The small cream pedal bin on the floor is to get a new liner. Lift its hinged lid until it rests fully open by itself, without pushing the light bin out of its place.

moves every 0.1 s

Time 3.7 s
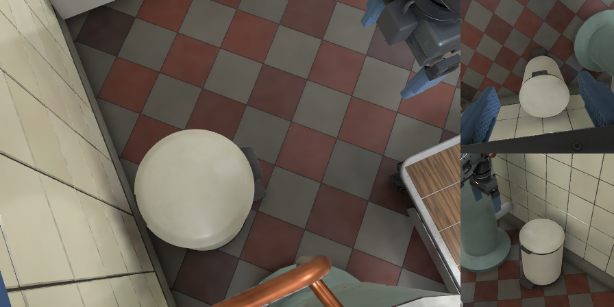C577 R550634311500600500540500409094e631584351

R501498500
R500505499499500502500
R497517498499500504500
R495530498498500506500
R493539497496501508500
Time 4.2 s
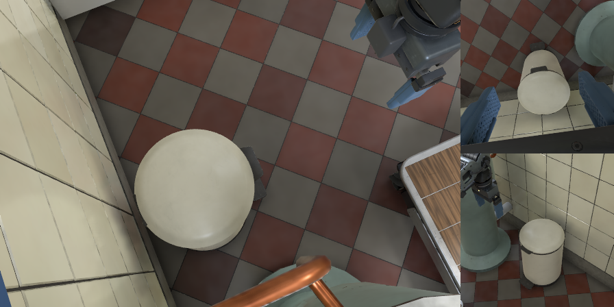C577 R548644311493600497540500408094e633591351

R492545496496501509500e515538496
R491546496496500510500e515537494
R491546496496500511500e517538492
R492546496496500511500e518539490
R492546497496501510500e517538488
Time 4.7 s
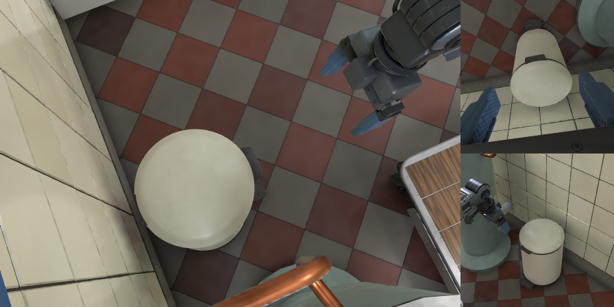C577 R542671308475596489540500408094e641612347

R492546497496501510500
R491545497497500510500
R491545496497500510500
R491545496496501510500
R492545497496501510500
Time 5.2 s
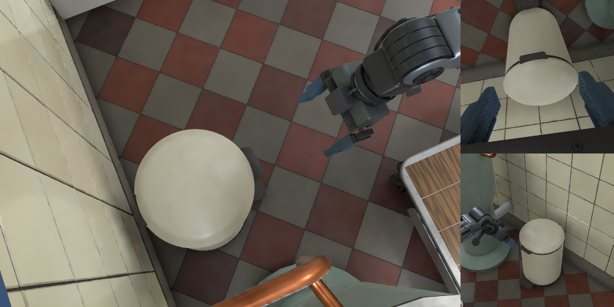C577 R537697306458589482539500408094e649633337

R492546497496500511500e511529480
R492546497496500511500
R492542498497501509500
R493536498497501508500
R495529499497501507500
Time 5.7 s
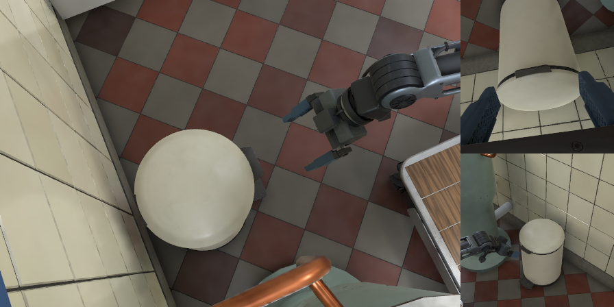C577 R532721304444579476538500408094e652647327

R497520500498500505500
R498511500499500503500
hold
hold
R501498500
hold
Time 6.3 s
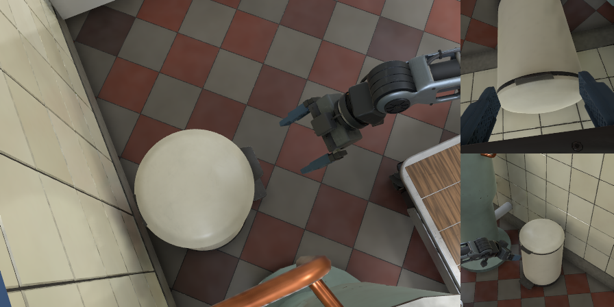C577 R532725304441577475538500408094e652650324

hold
R501497500
hold
hold
R499499500
R494504506500500502500
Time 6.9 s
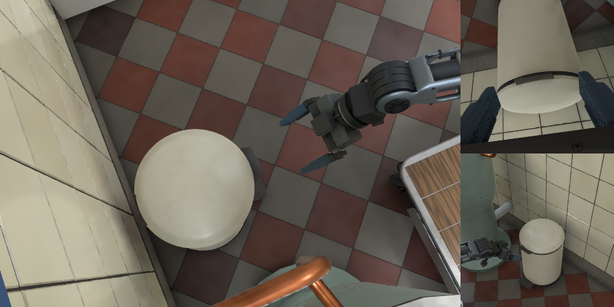C577 R531725304440576475538500408094e652650324

R487511512499500503500
R479518517498500504500
R473524519498500504500
R470528517499500504500
R470528512500500504500
